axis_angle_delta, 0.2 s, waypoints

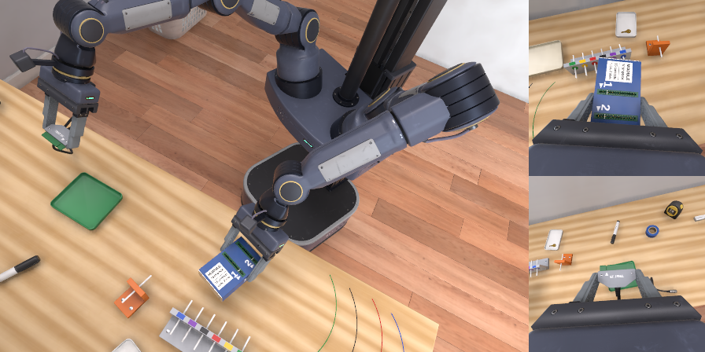R 771 -118 265, 54 20 -82, 30 -95 -3, 65. L 594 272 124, 57 13 -81, 11 -99 -8, 78. Camera 751 437 853, -39 -36 -85, -80 59 11

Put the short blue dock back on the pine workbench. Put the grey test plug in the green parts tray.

right position: 1.3 0.1 -5.4; rotation: -0.84 0.00 0.54 1.5; gripper: 4.6
left position: -1.0 1.1 -1.2; rotation: -0.27 0.05 0.96 5.3; gripper: 6.8
